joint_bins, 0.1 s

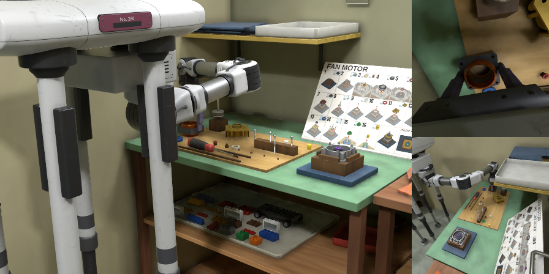R joints 13 99 -92 89 -81 88 -108, 716 293 822, -1 -1 -100, 6 -100 1, 75. Torso joints 520. Base. Camera -696 -983 1309, 73 62 -27, 64 -77 -2

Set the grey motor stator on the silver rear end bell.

128 129 129 128 129 129 128 152 128 128 128 128
